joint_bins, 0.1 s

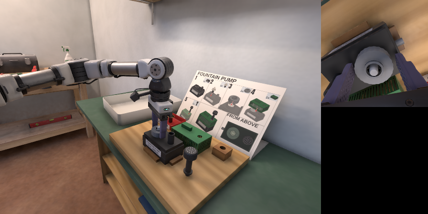R joints -24 96 84 89 85 97 127, 760 -201 957, 0 0 -100, 23 97 0, 65. Torso joints 617. Base. Camera 464 -595 1259, 56 73 -39, 81 -59 4

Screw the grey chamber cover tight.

128 129 129 128 127 127 86 150 128 128 128 128
